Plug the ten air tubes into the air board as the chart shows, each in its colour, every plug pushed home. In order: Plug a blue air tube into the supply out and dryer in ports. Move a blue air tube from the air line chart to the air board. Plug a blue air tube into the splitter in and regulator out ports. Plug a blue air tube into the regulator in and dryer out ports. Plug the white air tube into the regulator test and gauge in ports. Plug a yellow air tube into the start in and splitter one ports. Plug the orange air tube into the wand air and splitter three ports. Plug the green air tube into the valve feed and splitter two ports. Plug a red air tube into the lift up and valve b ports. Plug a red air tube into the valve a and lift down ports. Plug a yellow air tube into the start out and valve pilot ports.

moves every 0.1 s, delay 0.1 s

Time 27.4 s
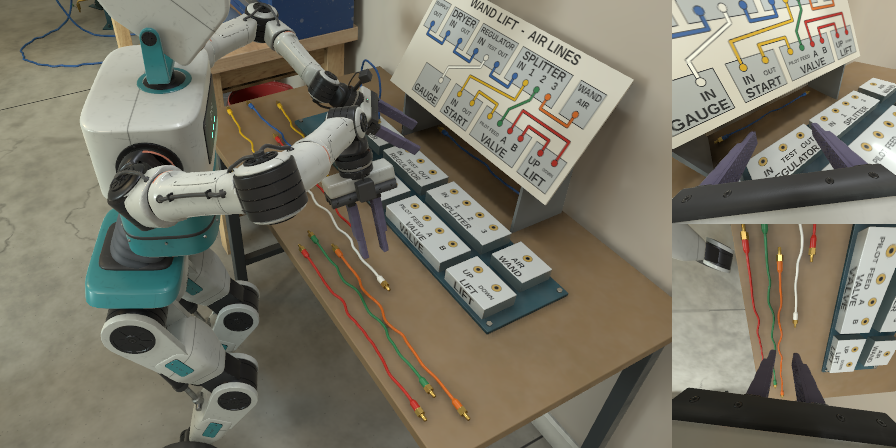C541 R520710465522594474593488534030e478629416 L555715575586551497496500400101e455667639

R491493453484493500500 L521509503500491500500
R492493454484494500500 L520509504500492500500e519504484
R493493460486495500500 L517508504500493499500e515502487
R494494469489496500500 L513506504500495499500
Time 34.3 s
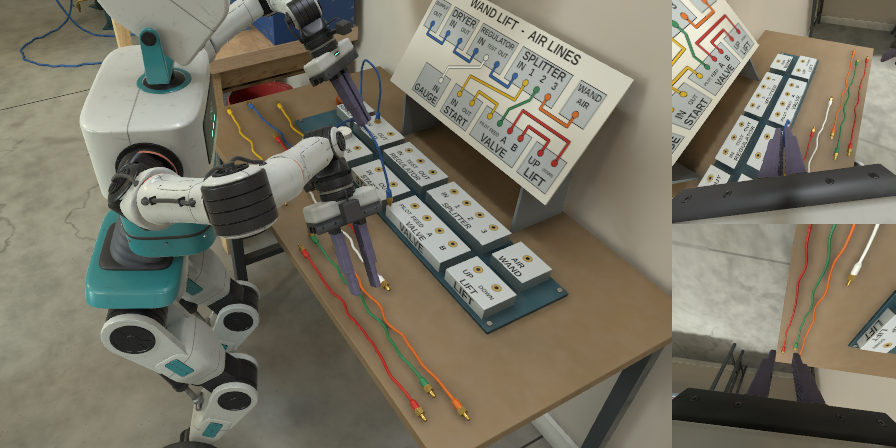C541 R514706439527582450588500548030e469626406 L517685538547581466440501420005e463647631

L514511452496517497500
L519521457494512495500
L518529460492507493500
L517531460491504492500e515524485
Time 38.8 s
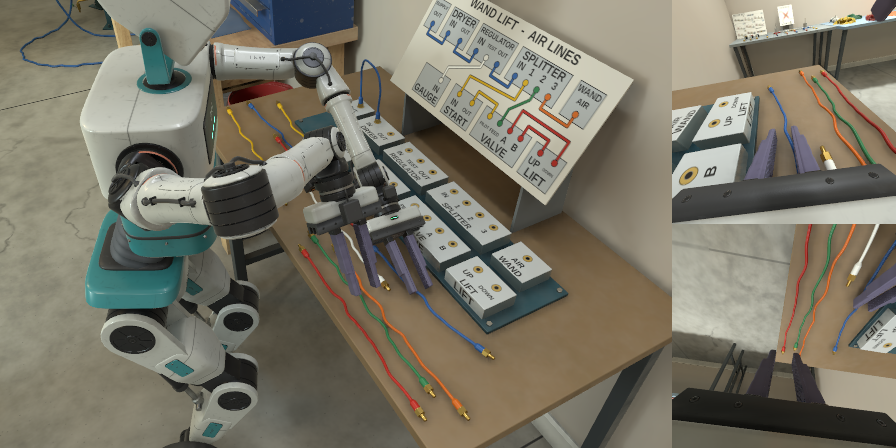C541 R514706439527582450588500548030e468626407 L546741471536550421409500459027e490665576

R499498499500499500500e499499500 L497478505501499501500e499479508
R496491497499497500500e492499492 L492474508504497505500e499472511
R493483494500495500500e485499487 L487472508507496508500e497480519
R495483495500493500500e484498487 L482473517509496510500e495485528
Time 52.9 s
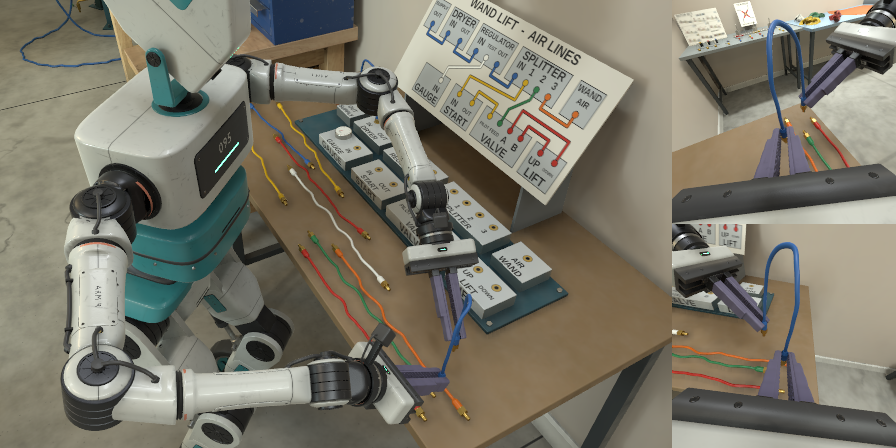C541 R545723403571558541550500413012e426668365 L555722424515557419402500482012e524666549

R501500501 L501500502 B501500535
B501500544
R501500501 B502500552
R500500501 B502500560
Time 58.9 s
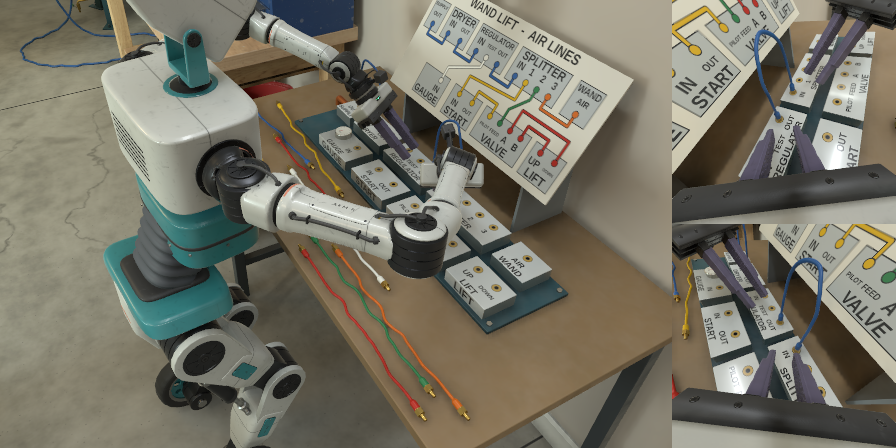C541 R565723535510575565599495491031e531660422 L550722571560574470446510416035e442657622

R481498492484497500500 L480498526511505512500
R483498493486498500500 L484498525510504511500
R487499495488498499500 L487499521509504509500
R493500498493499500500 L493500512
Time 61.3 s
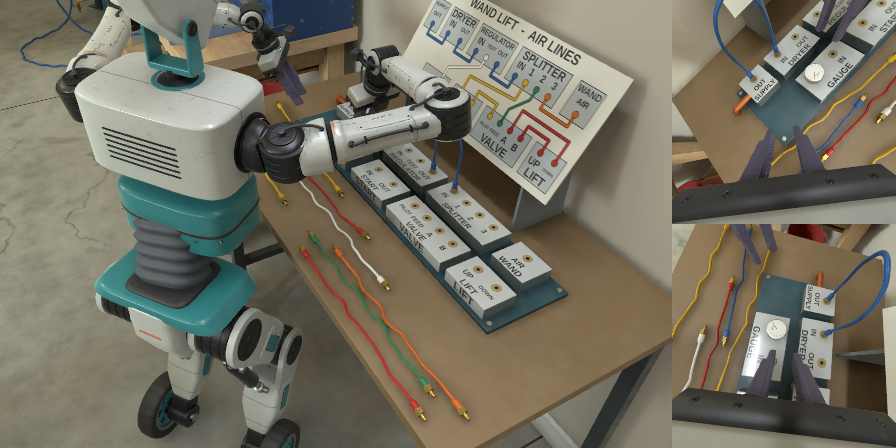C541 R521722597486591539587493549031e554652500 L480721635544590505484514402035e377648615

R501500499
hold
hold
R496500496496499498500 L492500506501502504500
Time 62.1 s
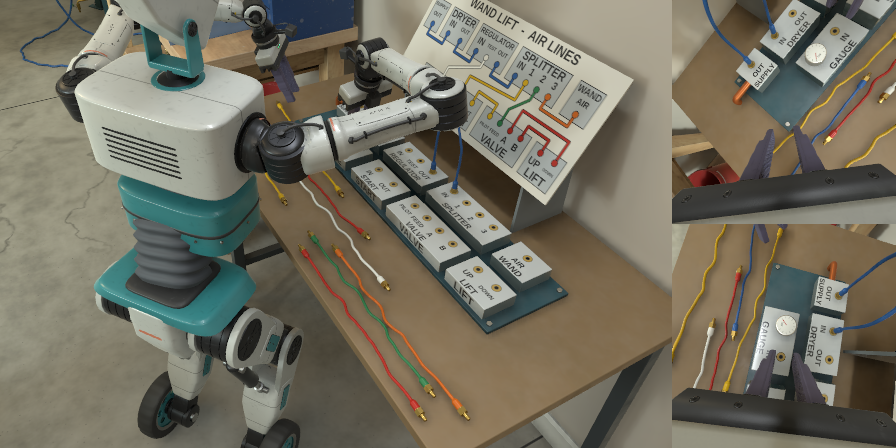C541 R516722592494597524585493552031e551648508 L472721642528596508475515404035e382646615

R483501485486498491500 L475501524505506516500
R481501486486498492500 L476501524505505516500
R481501487486498492500 L477502524505505517500
R480502490486498491500 L478503522505505517500
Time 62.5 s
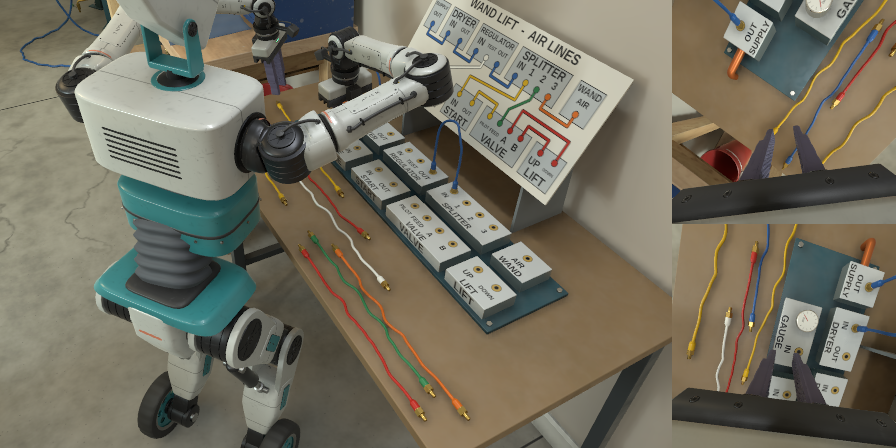C541 R509722587504600506583493555031e547644518 L463722651508599513465515408035e387646613

R479502493486498491500 L479503518505505516500
R479503496485498492500 L480503515505506516500
R479504498486498492500 L480503513505506516500
R479504501486497491500 L480503510505505516500
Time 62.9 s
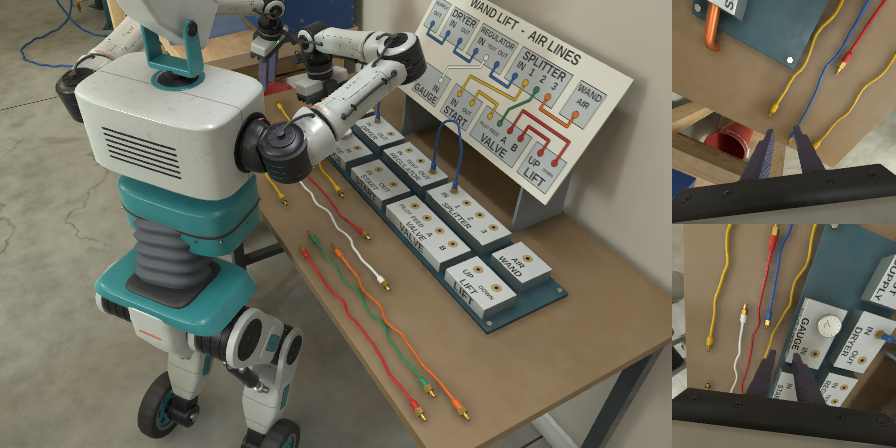C541 R500723584517597484580496559031e535641535 L454723659485597521453511412035e397647611

R479504504487497491500 L480504507504505516500
R479506505487498491500 L481506505504506516500
R480507505487498492500 L481507505505506516500
R484509504488498493500 L485509504504505514500
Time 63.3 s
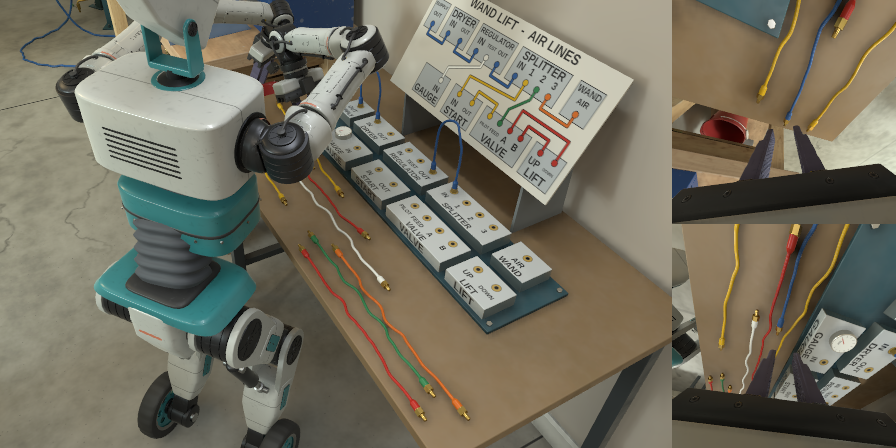C541 R490726586532587463578499563031e512646554 L444726663463588531443504418035e404649608

R489509503491498494500 L490509502503503511500
R495506501496499496500 L496505501502502507500
L499502500
R500500500500500500500
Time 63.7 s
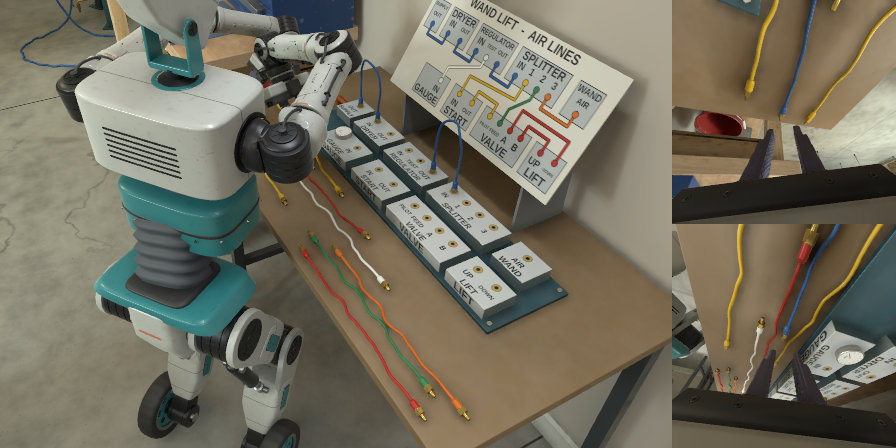C541 R487728587537582456577500564031e504650558 L441728663454582535440500420035e408652607

hold
hold
R499511502501501500492 L497510500500499500500
R497521504 L495520500500498500500
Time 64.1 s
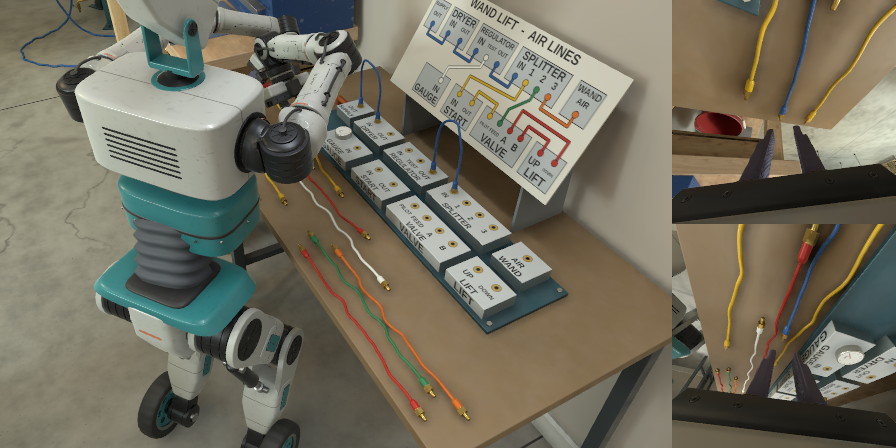C541 R487728587537582456577500564031e504651558 L441729663455582535440501420035e408652607

R497526504500501500500 L495526500500498500500
R498525503500502500500 L496525500500498500500e499517501
R499519501 L498519500e499516501
R500511501 L499511500e498511501
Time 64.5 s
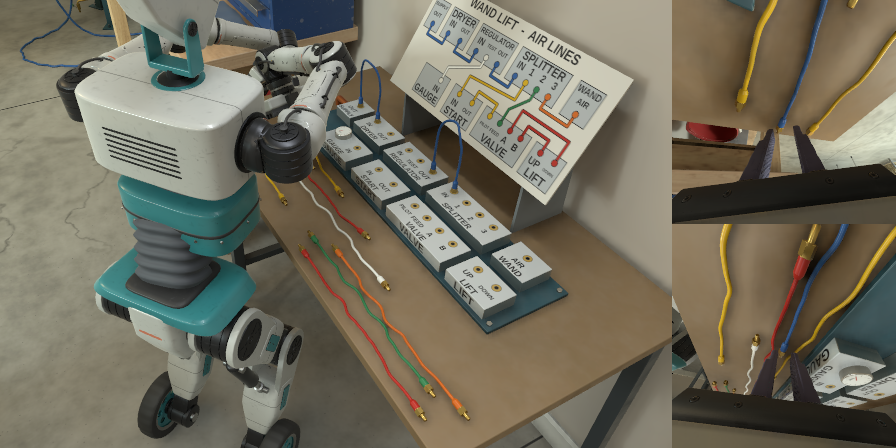C541 R486739588536582455578500562023e501657560 L439739663453582533443500418035e408658608

R501505501e500499499 L500506500
R502502501 L500506500
R501501501 L501505500
R500504500 L500504500
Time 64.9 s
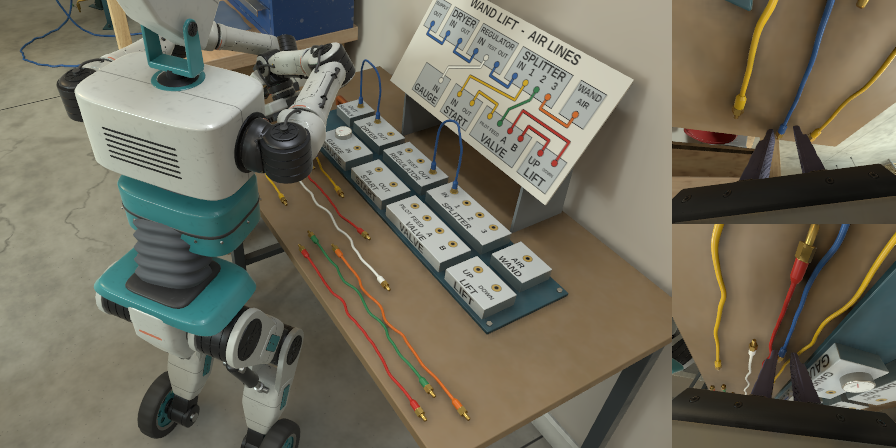C541 R486741589536582455578500562023e500658560 L439742663453582533443500418035e408662608

R500505500 L500502500
R500505500
R500503500
hold
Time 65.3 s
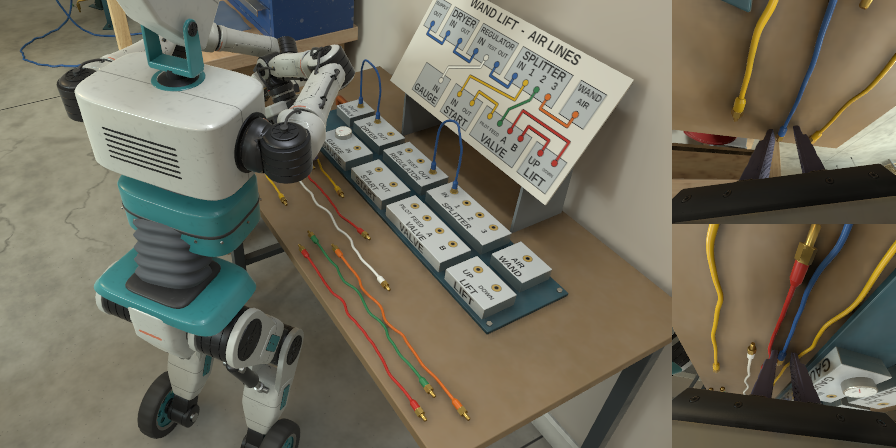C541 R486743589536582455578500562023e500660561 L439743663453582533443500418035e408663607

R500501500500500500477 L500500500500500500465
hold
R500500500
hold
hold
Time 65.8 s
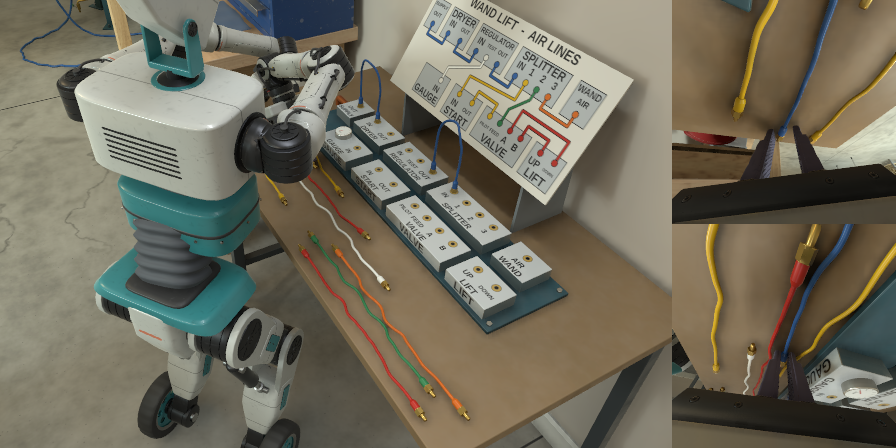C541 R486743589536582455578500562012e500660561 L439743663453582533443500418023e408663607

hold
hold
hold
R501495500503499501500 L499496501500500496500
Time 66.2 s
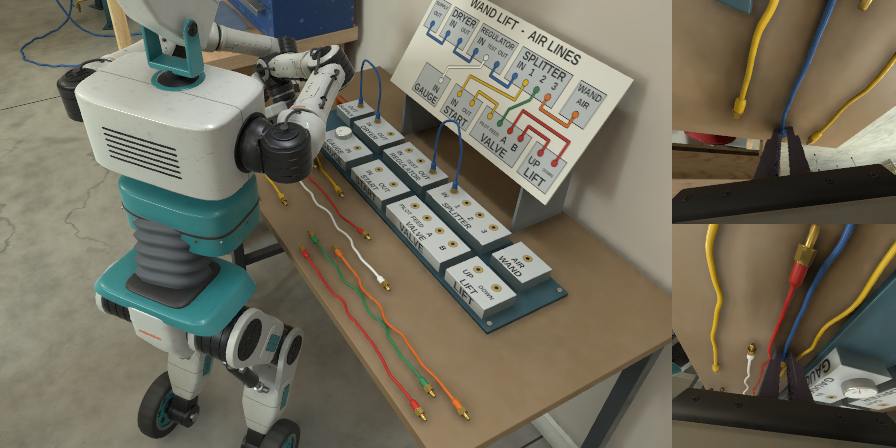C541 R486743589536582456578500562012e500660561 L439743663453582533442500418012e408662607

R501489501507499502500 L498490501499500492500
R502485502511499504500 L498485500498499488500
R504484503513499505500 L498483499498498485500
R505483505515500505500 L499483498498498483500
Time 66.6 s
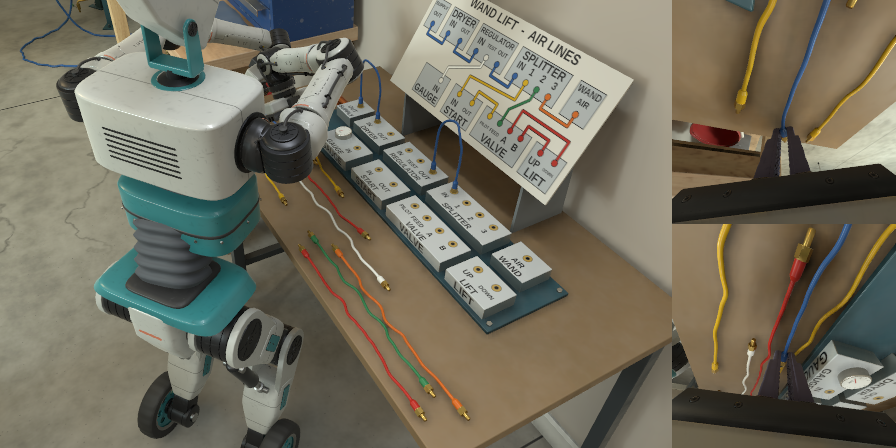C541 R487739590533589467577494563012e510651556 L439739663465588531443506418012e395654613

R504483508515500505500 L499483497498498482500
R504484510515500506500 L500483496497497482500
R504484512515500506500 L502484495497497483500
R504485514514501506500 L504485495497497484500
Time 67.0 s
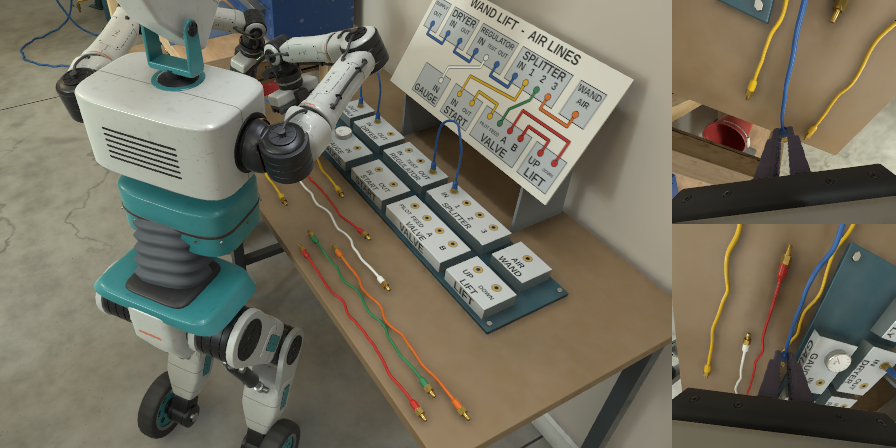C541 R489732593526596489578486561012e521642547 L438731662488595527449518416012e377648615

R504485516514501507500 L505485496497496483500
R504485517515501507500 L506485496497496483500
R504486517514501506500 L506486496497496484500
R503489517512501505500 L506489497497496486500
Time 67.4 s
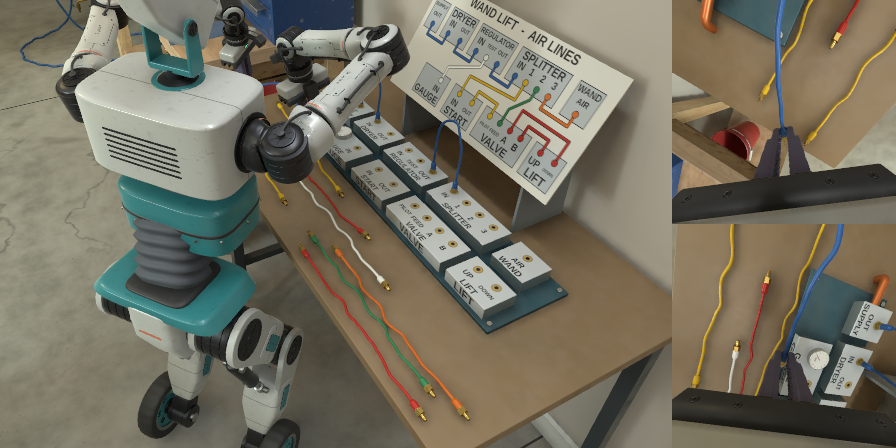C541 R490726599518598508580481557012e528640541 L440726660508597523458524413012e366648616

R502492515510501505500 L506492498497496489500
R502496508506501503500 L504496498499498494500
R501498502
L500500500500500500500
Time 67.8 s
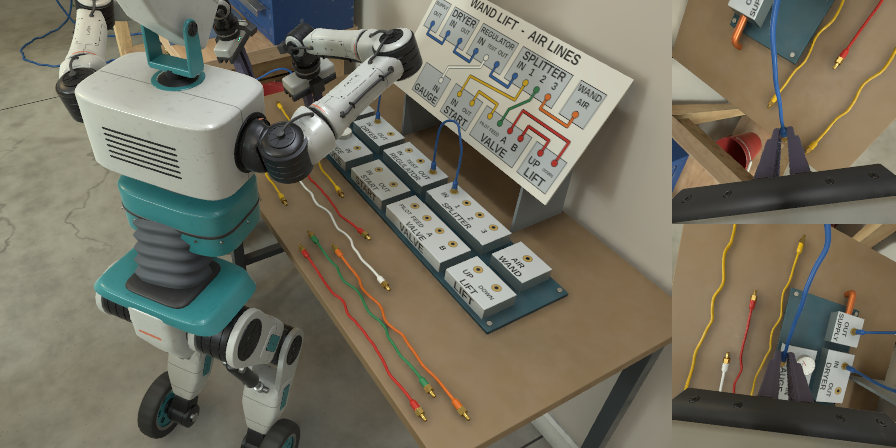C541 R492722605512597522582478552012e533640536 L442722659522595521467527410012e359649615

hold
B500500499
B500500492
B500500480
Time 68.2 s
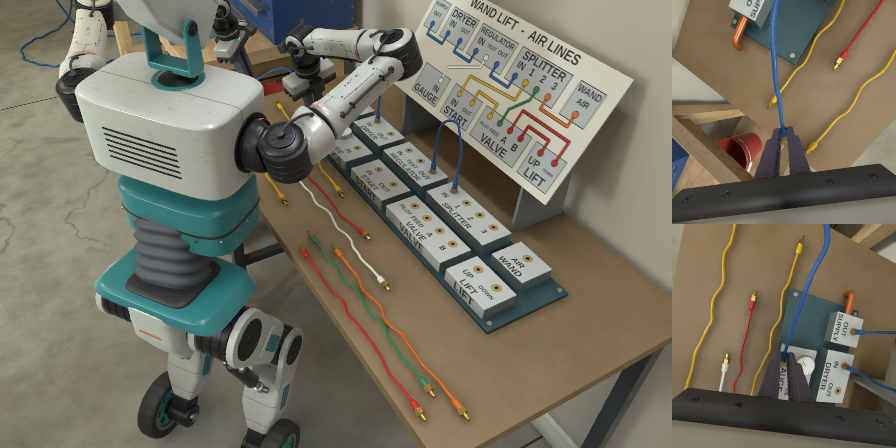C541 R492722605512597522582478552012e533639535 L443722658522595520467527410012e360649615

R501501500 L501500500 B500500465
B500500452
R501500499 L502500499 B500500442
B500500435
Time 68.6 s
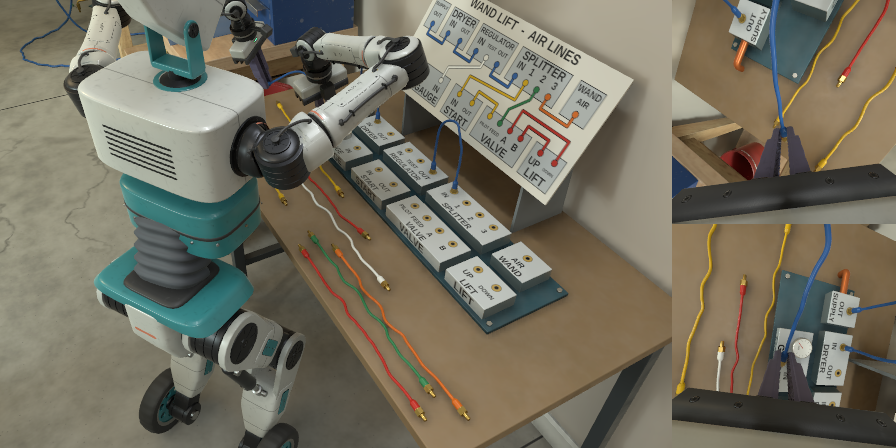C541 R504722596515597521588478542012e537640519 L461722655525595518456527414012e376649622

B500500430
R501500500 B500500427
B500500428
L500499500 B500500433
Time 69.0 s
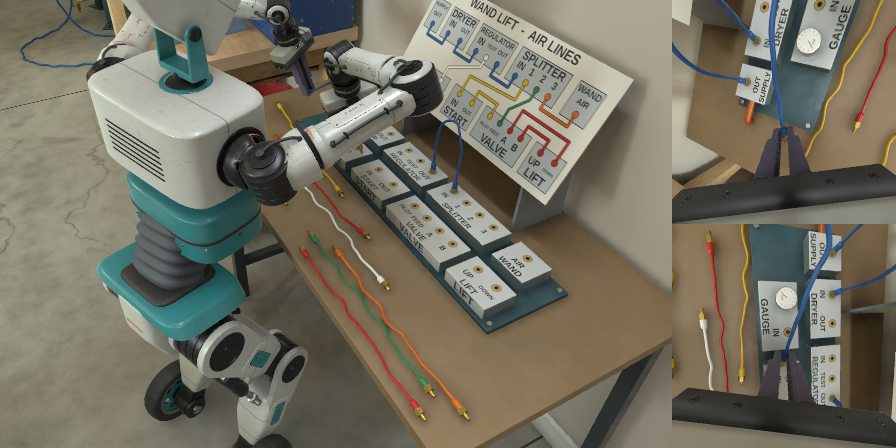C541 R520722578518597518594478525012e538640499 L490722644527595513441527424012e397649628

B500500440
B500500450
B500500461
R499500501 L499500501 B500500475
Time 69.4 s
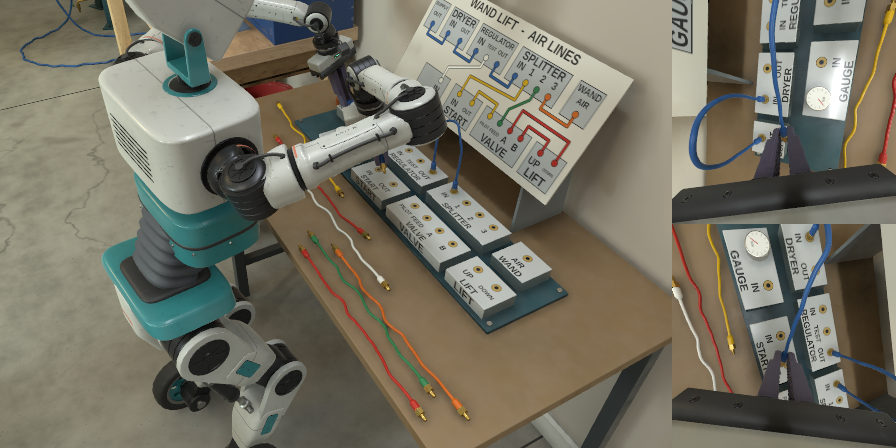C541 R533722558521597514597478507012e536640477 L515722628529595508428527436012e421649630

B500500489
L499500502
R499499501 L499500501
Re498495501
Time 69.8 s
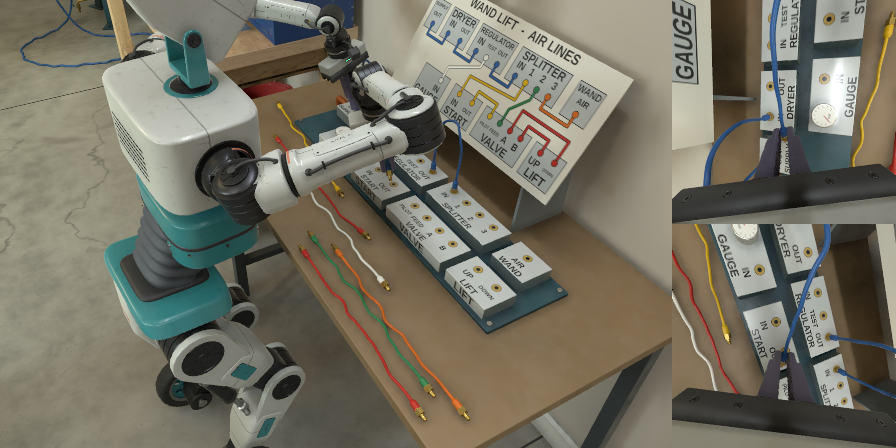C541 R535722553522597513597478502012e535640472 L520722624530595506425527440012e426649630

hold
R500500500
hold
hold
R504496506505501500500 L502497498497498496500
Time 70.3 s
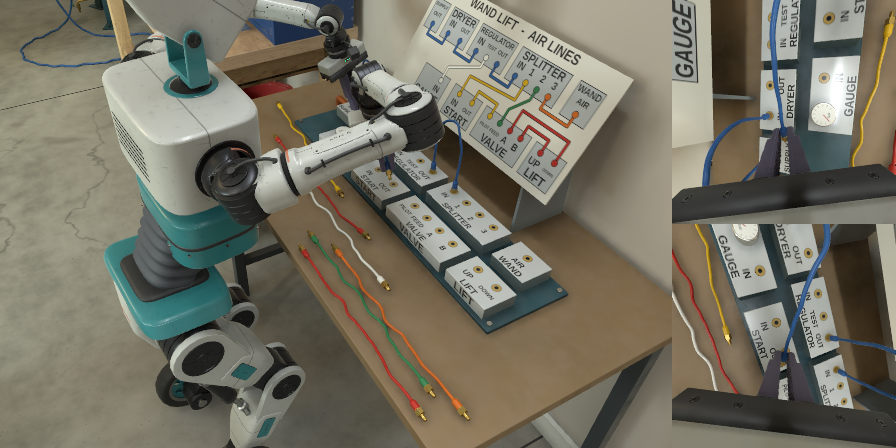C541 R535722553522597513597478502012e534638473 L520722624530595506425527440012e426649630

R508493512510501500500 L504493495493496492500
R511491517513502500500 L506491493490495490500
R513490521516503500500 L509491492489494489500
R514491524517503500500 L511492491488494488500
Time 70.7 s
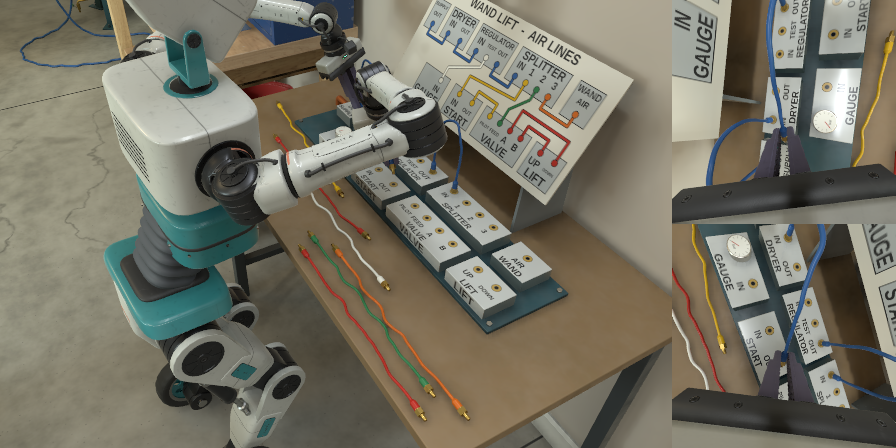C541 R538719557522594524597477498012e535639469 L522719622538592499431528434012e421650632

R514493525517502500500 L512493490488493488500
R513495526516503501500 L513494490487492489500
R512496527516504502500 L515496490487492490500
R512499528516504502500 L516499490487493490500
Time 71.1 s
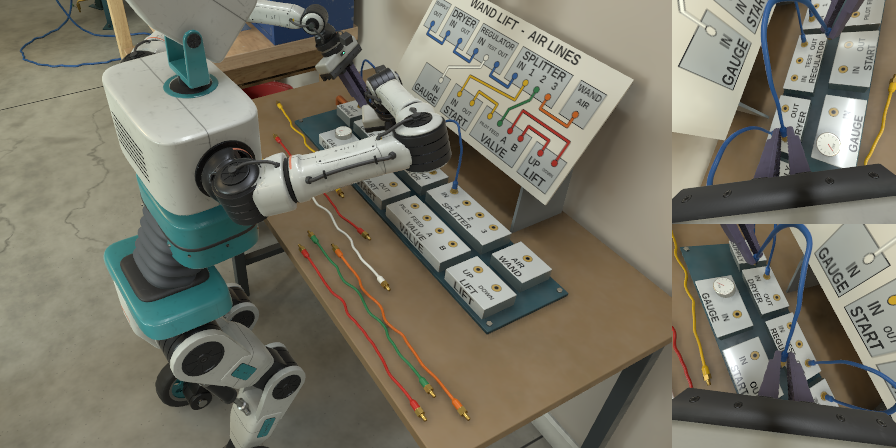C541 R545716570524585548597480486011e537646464 L528716617556582487445524420012e415656634

R511501529517504502500e503515500 L517502489488493490500
R509503529517504503500 L517504489488492490500
R507504528516503503500 L518505490487491490500
R506506525515504503500 L518507492486491491500
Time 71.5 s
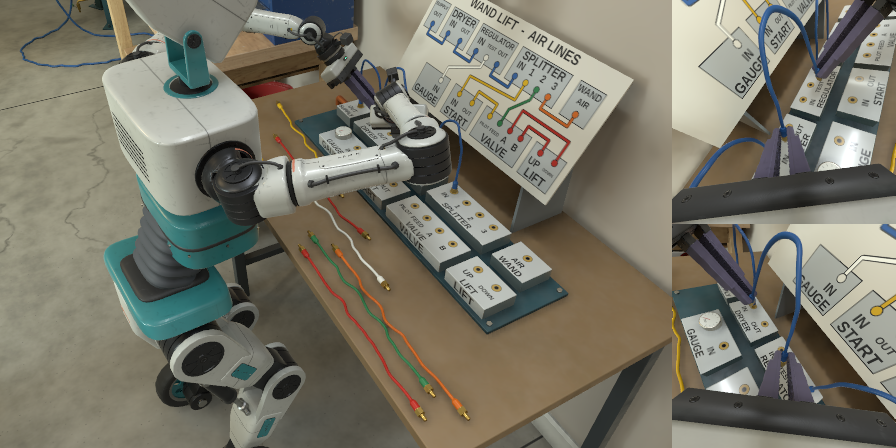C541 R549717581524573564597487477011e538651464 L534717613567571480456516412012e414660635

R506508521515504504500 L516509495487492492500
R504510514512503504500 L512510498490493494500
R504510508509502502500 L507510500493495495500
R502506504505501501500 L503506500
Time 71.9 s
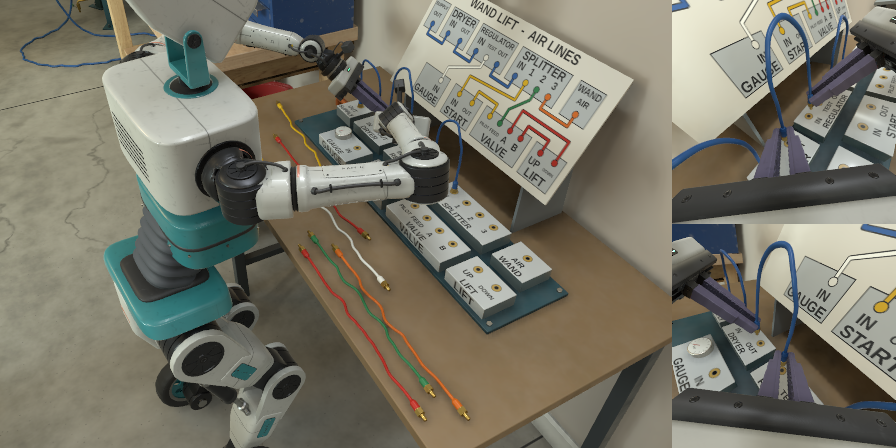C541 R552720590524560576596498471011e539663465 L541721611577559476469503405012e415667635

L500502501499499499500
L500500500
hold
hold
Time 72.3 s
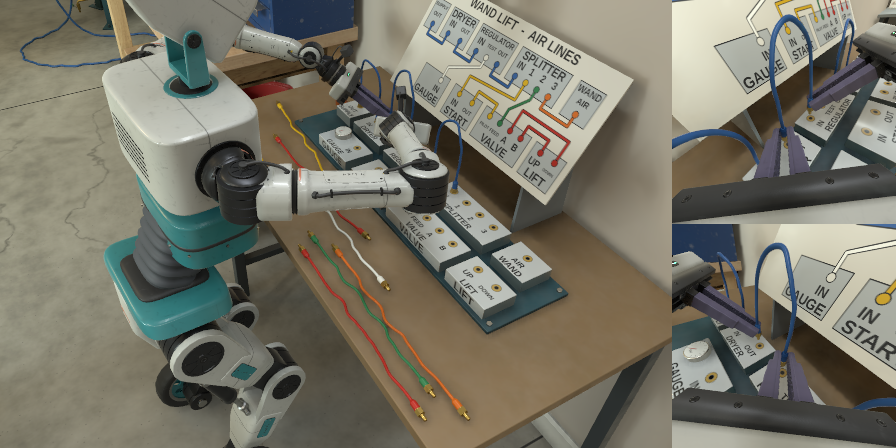C541 R552722591525557579595500470011e539667464 L542722611579556476471500404012e415669635

R501502498 L501502498500501501500
R501505496501501499500 L501505497500502501500
R501509497 L501509497
R500510499500500500500 L501510499e504502499
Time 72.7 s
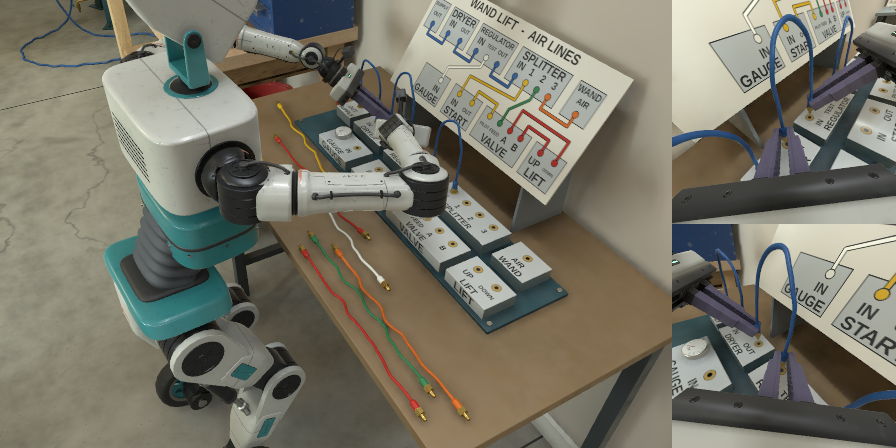C541 R553724589526556579595500469011e539669463 L542724610578557475469500405012e416670634

R500510500 L500510500
R500510500 L500510500
R500510500 L500510500501500501500
R500510500e499503504 L499511501501500502500
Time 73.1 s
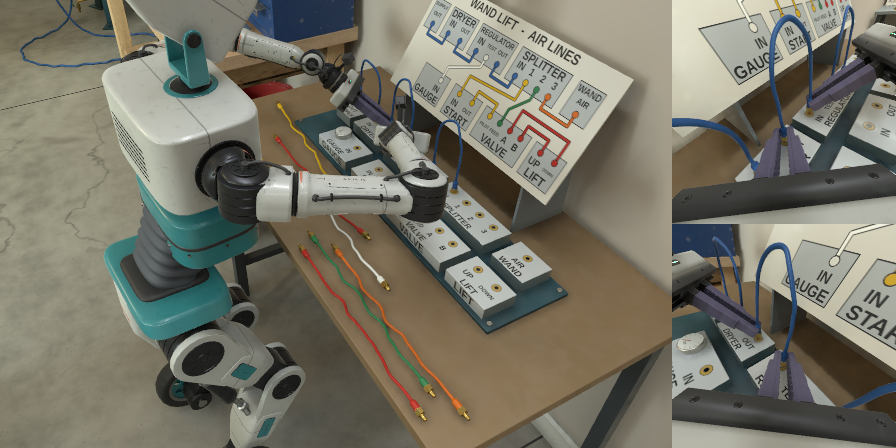C541 R552728589525556579595500469011e539672464 L542728609578557475469500405012e417671634

R500515499498501501500e499502504 L498516501500500503500
R500520498496501502500 L497521500500500504500
R500522497495500502500 L495525500501500505500
R500526496495500502500 L495529500501501507500
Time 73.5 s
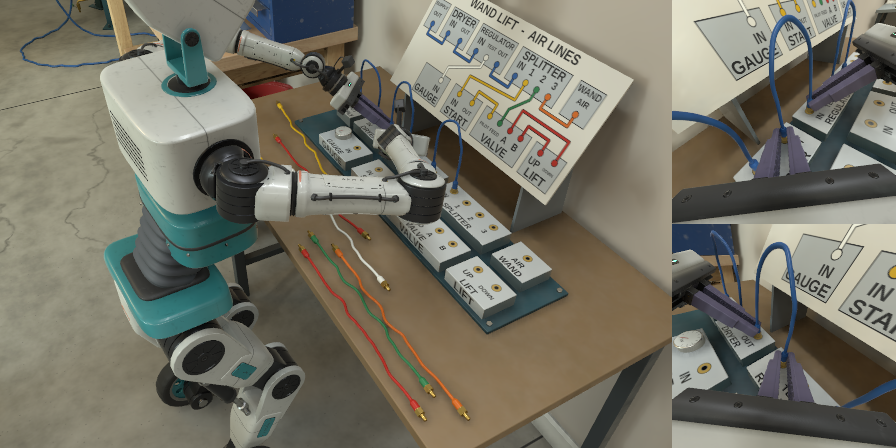C541 R552730589526557578595500469012e539672465 L542730609578557476470501405012e417672633

R500523496 L495526500
hold
hold
hold
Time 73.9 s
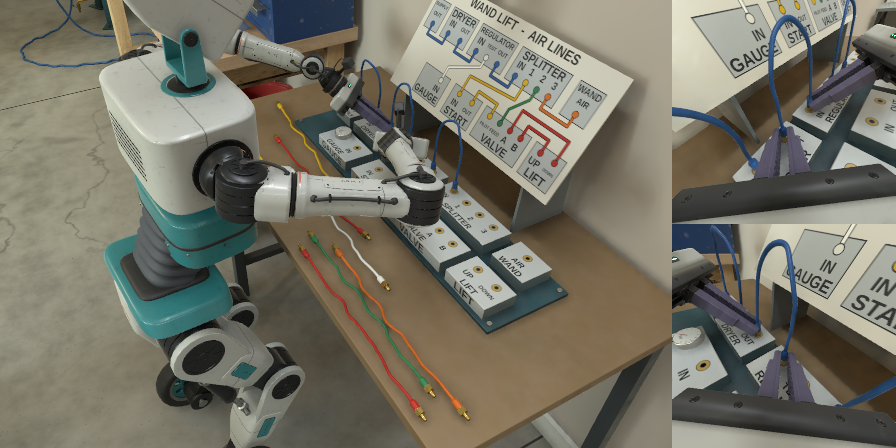C541 R552731589526556579595499469012e539674464 L542730609578557475469501405012e418673633

R500510499497500501510 L497514500500500503510
R500501501500500500515 L500503500500500500515
R500499501 L500501500
R500498501500500500500 L502497500
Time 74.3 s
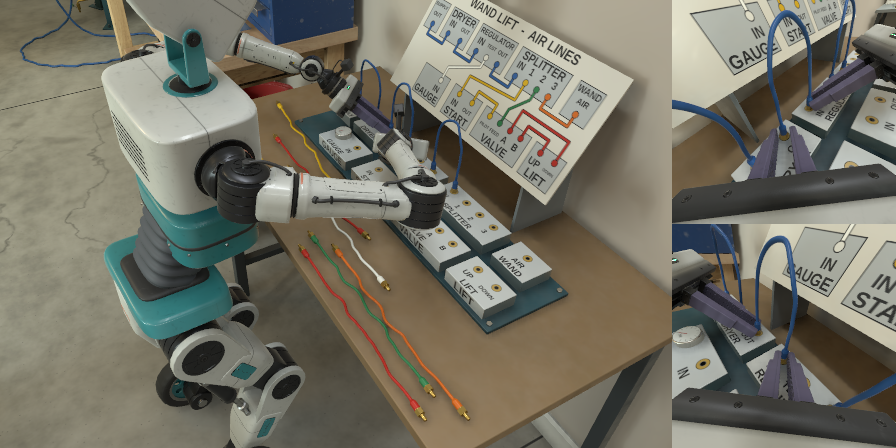C541 R552732589526556579595500469017e538675463 L542731610579556475469501405027e416673634

hold
R500499498 L499498501
R498495492 L492494502
R494489485499500500500 L484488503
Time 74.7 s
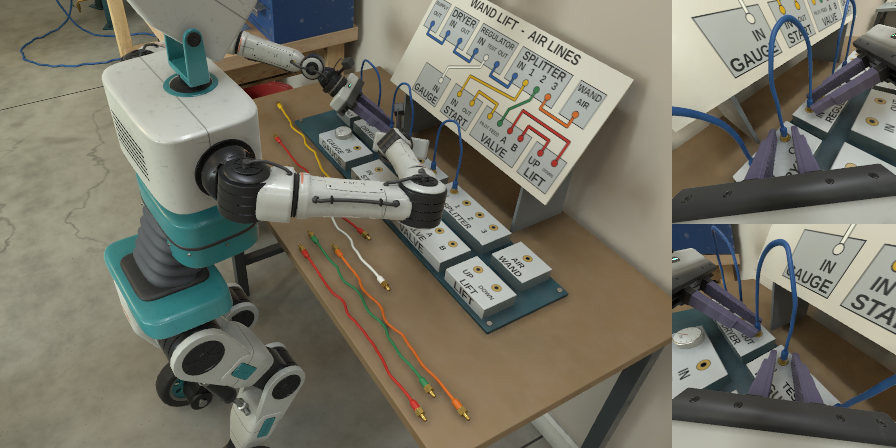C541 R552731589526556579595499469027e539674463 L542730610578557475469501405027e417672634

R489485480494498499500e504473488 L478485499504502504500
R484486477488496499500 L475486494507504509500e488476504
R484489472485495499500 L473489491509506512500
R485492468483494499500 L473491490510507513500
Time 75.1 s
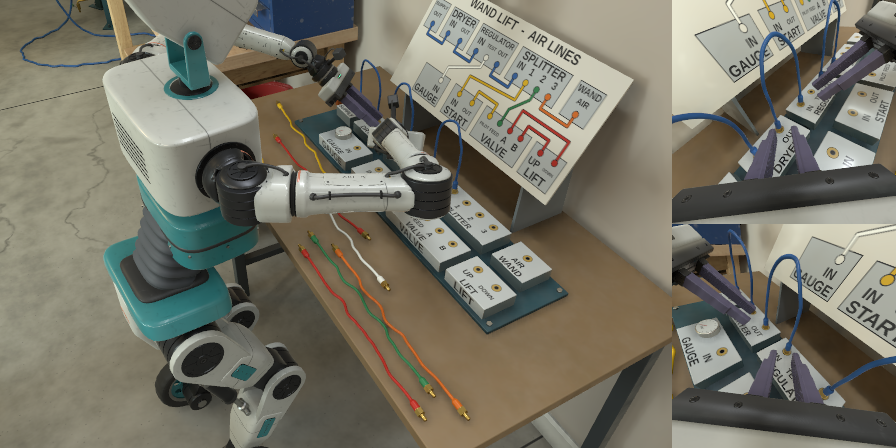C541 R546724578523566572596494474027e540660458 L530723608571567477464506407027e410663636

R487497462482493499500 L473497491511506514500
R490496459482493498500 L473497494511506514500
R493497455482493498500 L472498495511507514500
R495498452482493499500 L472498496510507514500
